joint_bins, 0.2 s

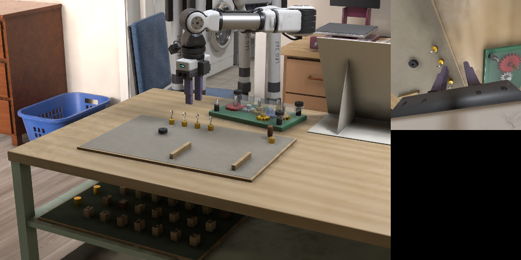R joints -4 96 86 94 -97 -94 54, 634 -368 82, 0 0 -100, -59 81 0, 37. Torso joints 615. Base. Camera 2339 -992 604, -89 33 -32, 35 94 -1

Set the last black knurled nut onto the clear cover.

150 127 131 93 130 126 80 86 129 128 128 128
